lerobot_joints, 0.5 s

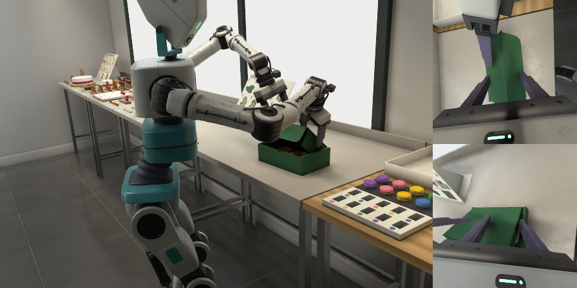R joints 73 28 -67 80 90 -71 25, 571 -26 125, 14 55 -82, 39 -79 -47, 83. L joints 119 23 -114 109 93 -59 24, 482 29 166, 33 -16 -93, -83 -52 -21, 84. Torso joints 352. Base. Camera 75 -1456 582, 9 95 -30, 99 -11 -6
{"right_j1.pos": 73.3, "right_j2.pos": 28.5, "right_j3.pos": -67.1, "right_j4.pos": 80.5, "right_j5.pos": 89.6, "right_j6.pos": -71.2, "right_j7.pos": 25.2, "right_grip.pos": 65, "left_j1.pos": 119.1, "left_j2.pos": 23.1, "left_j3.pos": -113.8, "left_j4.pos": 108.6, "left_j5.pos": 93.3, "left_j6.pos": -59.0, "left_j7.pos": 24.2, "left_grip.pos": 66, "t1.pos": 352.4, "forward.pos": 0.0, "left.pos": 0.0, "turn_left.pos": 0.0}

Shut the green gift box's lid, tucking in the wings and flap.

{"right_j1.pos": 73.4, "right_j2.pos": 28.2, "right_j3.pos": -67.3, "right_j4.pos": 80.1, "right_j5.pos": 89.6, "right_j6.pos": -71.4, "right_j7.pos": 25.2, "right_grip.pos": 64, "left_j1.pos": 119.6, "left_j2.pos": 21.1, "left_j3.pos": -117.2, "left_j4.pos": 109.9, "left_j5.pos": 84.4, "left_j6.pos": -58.8, "left_j7.pos": 31.7, "left_grip.pos": 65, "t1.pos": 352.3, "forward.pos": 0.0, "left.pos": 0.0, "turn_left.pos": 0.0}
